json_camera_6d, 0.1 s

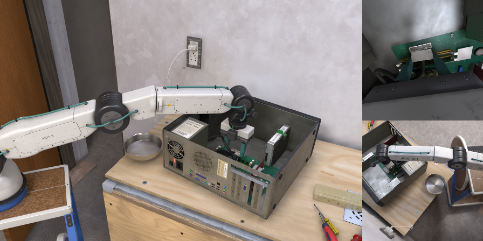R 201 117 1303, -1 84 54, 80 33 -51, 52. Camera 1725, 0 -84 -54
{"arm": {"position": [0.201, 0.117, 1.303], "rotation": [0.604, -0.427, 0.673, 0.797, 0.331, -0.505], "gripper": 0.052}}

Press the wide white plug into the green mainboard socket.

{"arm": {"position": [0.200, 0.121, 1.305], "rotation": [0.598, -0.427, 0.679, 0.802, 0.326, -0.501], "gripper": 0.050}}
